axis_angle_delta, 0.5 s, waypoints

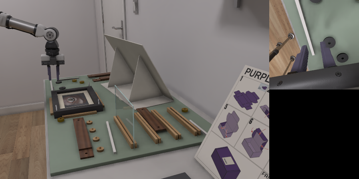R 638 176 71, -6 3 -100, 92 -39 -7, 28. Base. Camera 77 -1152 456, 60 73 -32, 76 -65 -4

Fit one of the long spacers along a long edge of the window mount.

position: -0.5 7.1 -0.7; rotation: -0.35 -0.94 -0.01 3.8
base: 0.0 0.0 0.0
